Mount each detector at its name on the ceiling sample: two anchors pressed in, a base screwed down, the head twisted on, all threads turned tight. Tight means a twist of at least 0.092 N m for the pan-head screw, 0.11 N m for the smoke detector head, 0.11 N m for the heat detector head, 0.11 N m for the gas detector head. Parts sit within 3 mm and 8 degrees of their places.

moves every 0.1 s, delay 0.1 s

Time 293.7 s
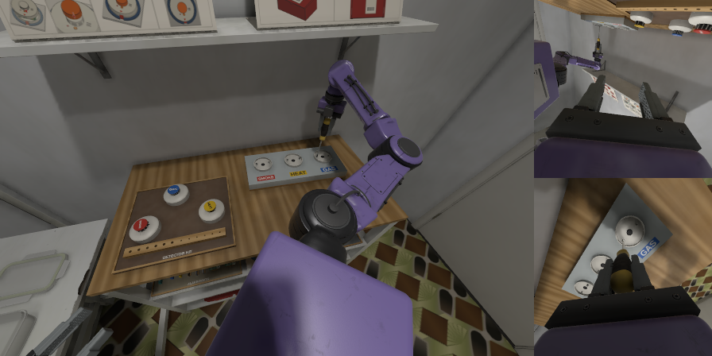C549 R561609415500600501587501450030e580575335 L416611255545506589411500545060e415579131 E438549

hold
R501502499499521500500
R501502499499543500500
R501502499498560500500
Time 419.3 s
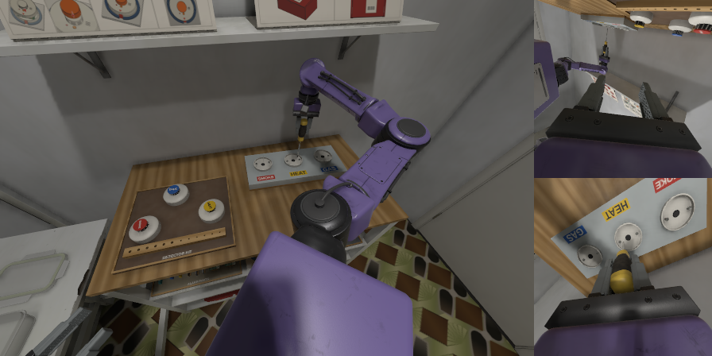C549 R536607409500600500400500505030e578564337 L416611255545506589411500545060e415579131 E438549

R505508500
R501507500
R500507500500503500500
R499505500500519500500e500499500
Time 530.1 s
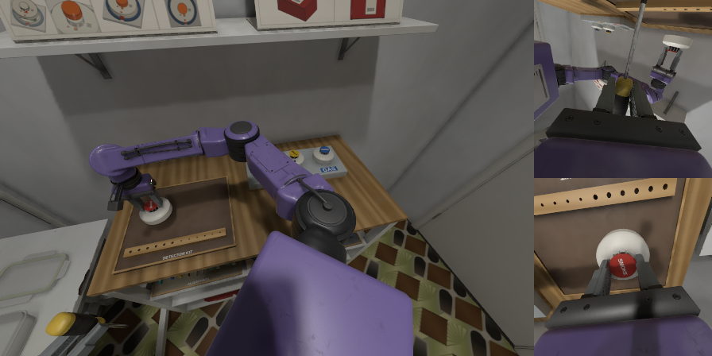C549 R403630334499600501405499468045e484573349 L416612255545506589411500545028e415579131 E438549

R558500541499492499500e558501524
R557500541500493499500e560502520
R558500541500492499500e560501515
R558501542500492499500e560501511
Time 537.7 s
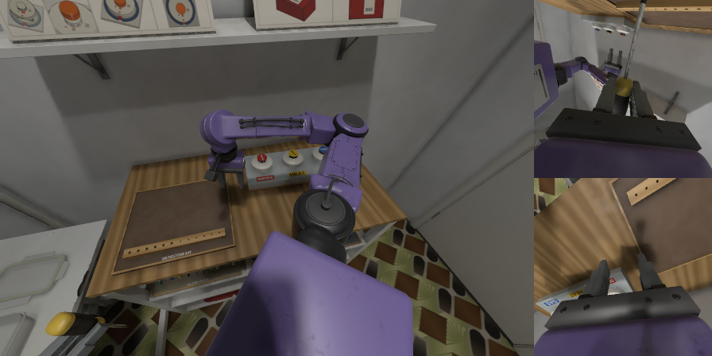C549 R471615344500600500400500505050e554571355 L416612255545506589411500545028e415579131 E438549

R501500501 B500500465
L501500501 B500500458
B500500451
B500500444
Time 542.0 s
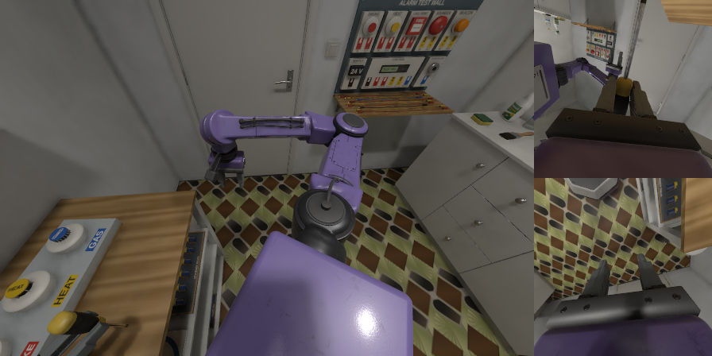C549 R471615344500600500400500505050e554571355 L416612256546507588411500546028e414579132 E438549

L509511518489514507500e480500529
L510514522486516510500e477497536
L509518526483516514500e476496542
L507521529480514517500e477494546
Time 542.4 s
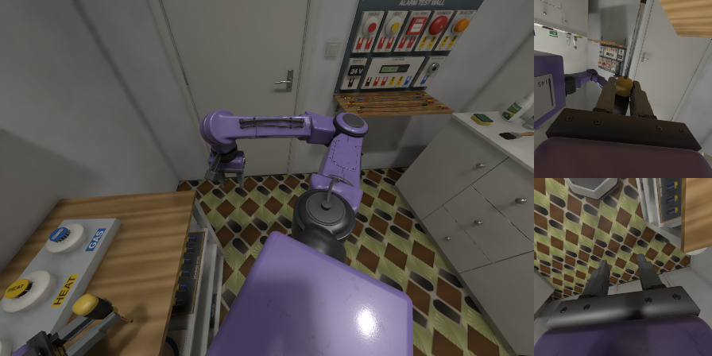C549 R471615344500600500400500505050e554571355 L419615261558520579419500559028e407578140 E438549

L505523530478510520500e479490549
L501523531477504522500e483486547
Re499503500 L497521531476498523500e486482546
L494518530476493523500e489481547
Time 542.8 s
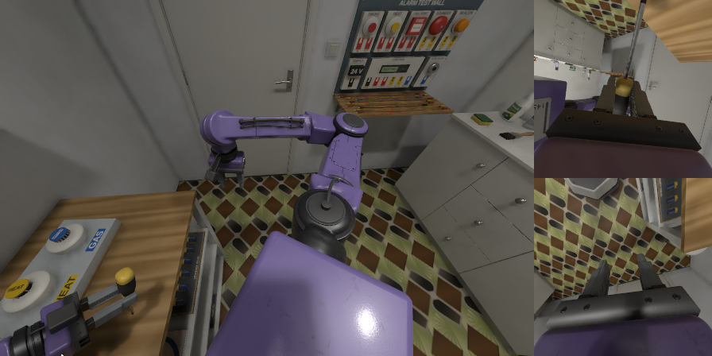C549 R471615344500600500400500505050e554571355 L421623271561550562428501570028e400575156 E438549

L491515529476489521500e492479547
Re500498500 L490513528477485520500e495477549
L488511528477482518500e499476552
L487508529477479517500e503479557
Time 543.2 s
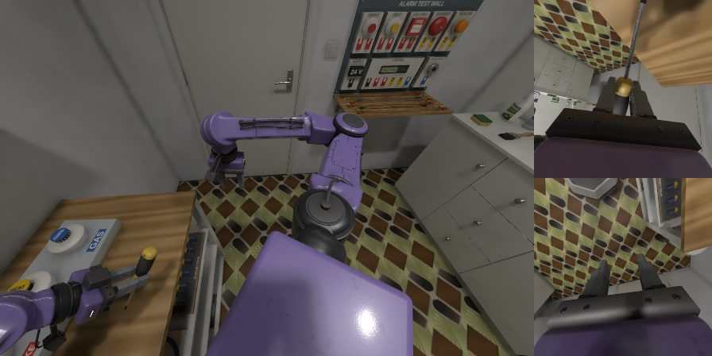C549 R471616344500600500400500505050e554571355 L419630281540578548422501562028e396570172 E438549

L486504531476476515500e507483561
L487500533475474513500e512489566
L488496533476473510500e517494567
L491493531479474508500e521497564
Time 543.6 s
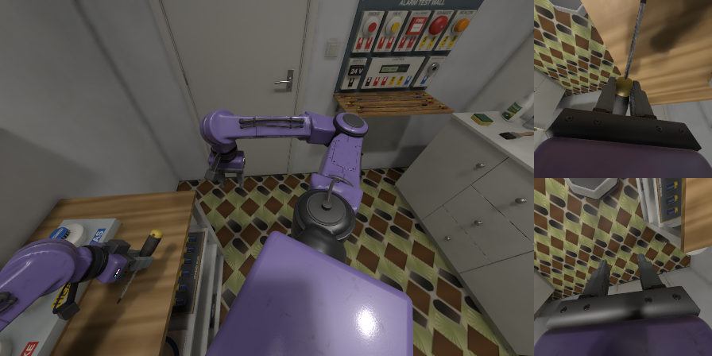C549 R471615344500600500400500505050e554571355 L414631291514594531408501540028e398563192 E438549

L494491527482477505500e522502555
L496489523486481503500e521504545
L498490518489485502500e519505536
L499490515491488501500e518504530
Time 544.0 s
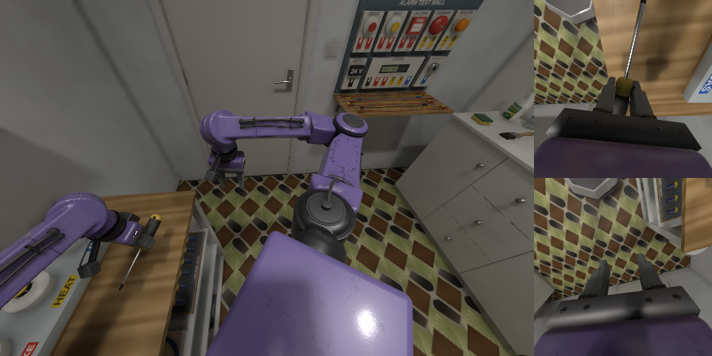C549 R471615344500600500400500505050e554571355 L411628300502599510401500514028e405563211 E438549

L500492511493490501500e515503523
L500494509495493500500e512504518
L500496506497495500500
hold
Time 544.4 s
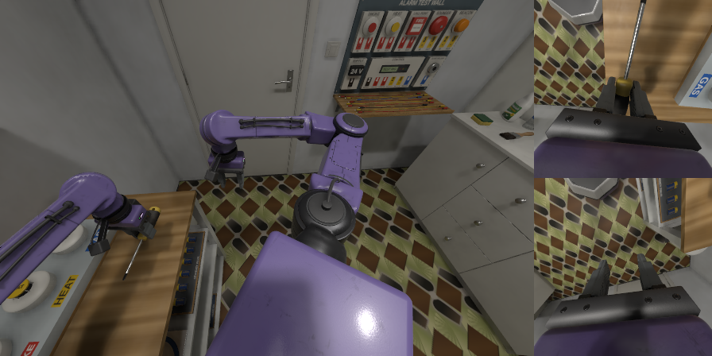C549 R471615344500600500400500505050e554571355 L411625305500600501400500501028e410564221 E438549

hold
hold
hold
L500517500
L500536500
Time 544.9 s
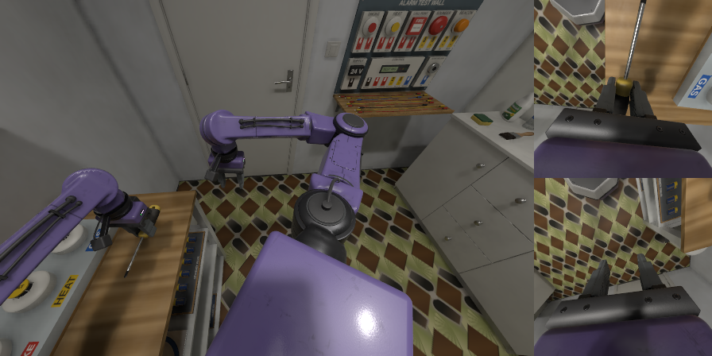C549 R471615344500600500400500505050e554571355 L411625306500600500400500499028e411564222 E438549

L501556499e500529503
L500564499e502534504
L500564499e503536503
L500558500e506532506
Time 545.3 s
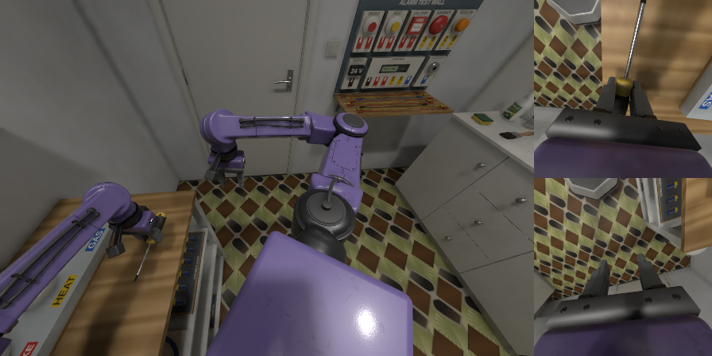C549 R471614344500600500400500505050e554571355 L411639306500600500400500499028e411571223 E438549

L501547500e506526503
L501534500
L501519500
hold
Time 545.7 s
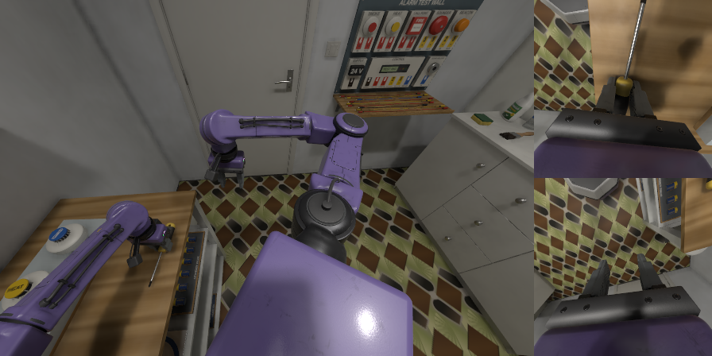C549 R471615344500600500400500505050e554571355 L411657306500600500400500499028e413581225 E438549

L500502499
hold
hold
L500500499499500500527
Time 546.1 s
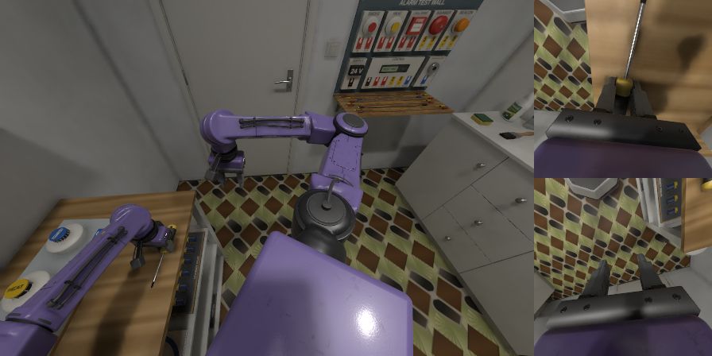C549 R471615344500600500400500505050e554571355 L411659306500600500400500499028e413582225 E438549

hold
hold
L500500500500500500500
L500490500
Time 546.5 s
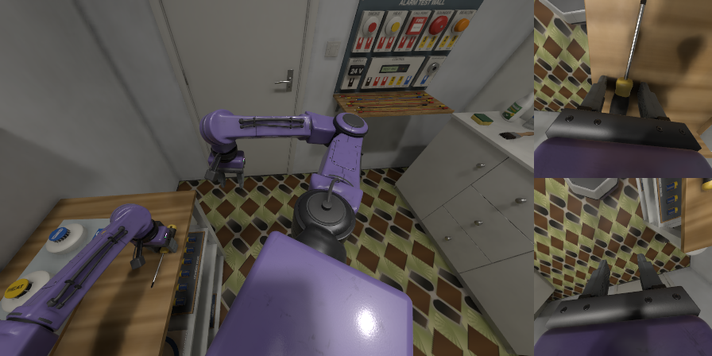C549 R471615344500600500400500505050e554571355 L411659306500600500400500499055e414582225 E438549

L500473500
L502457493e488476489
L508449482e481469478
L514449468e476468467
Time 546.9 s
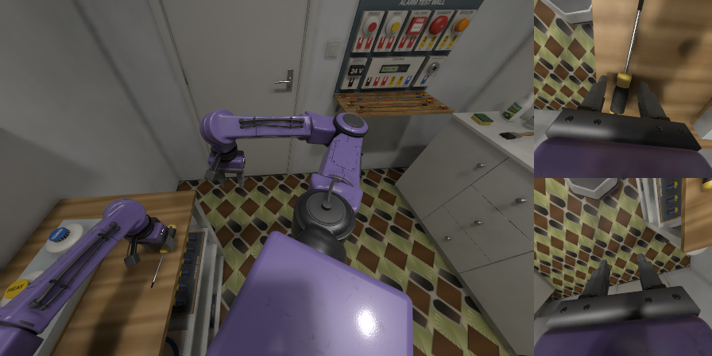C549 R471615344500600500400500505050e554571355 L411650305500600500400500499055e412578224 E438549

L518452458
L521455451
L522456449
L522458450e487465458
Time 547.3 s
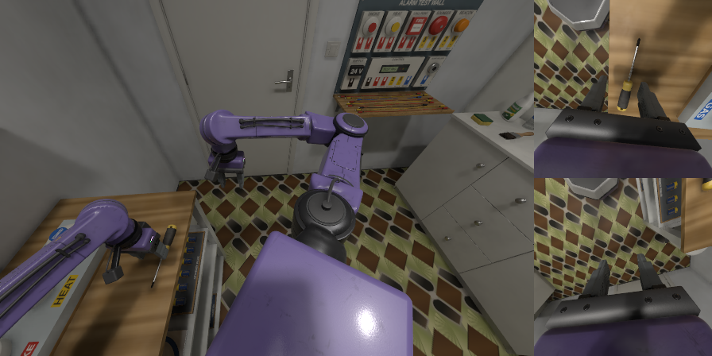C549 R471615344500600500400500505050e554571355 L417634292500600501400500499055e404567212 E438549

L521461455e491471462
L517468462e494478468
L513477472
L508486482
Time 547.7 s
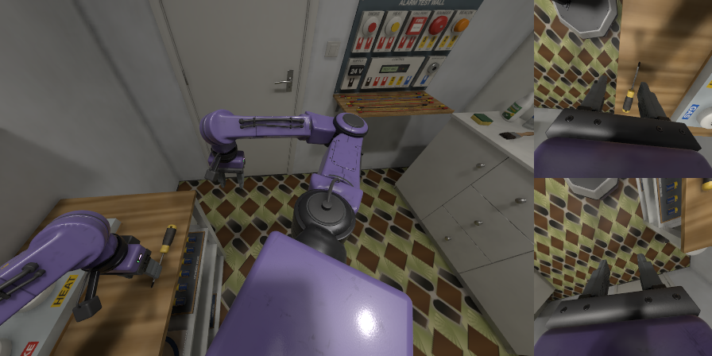C549 R471615344500600500400500505050e554571355 L424622278500600501400500499055e401556198 E438549

L504493491
hold
hold
hold
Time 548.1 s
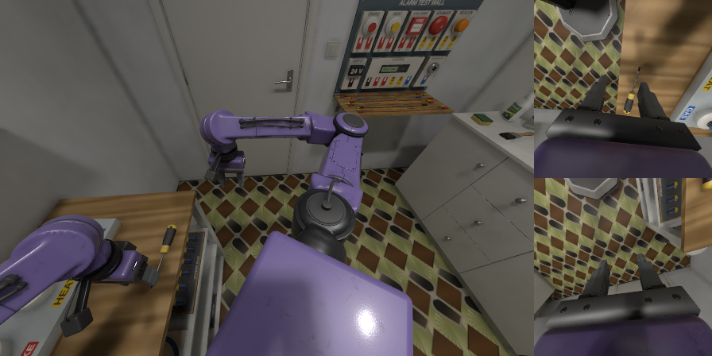C549 R471615344500600500400500505050e554571355 L425619274500600500400500499055e400554195 E438549

hold
hold
hold
hold
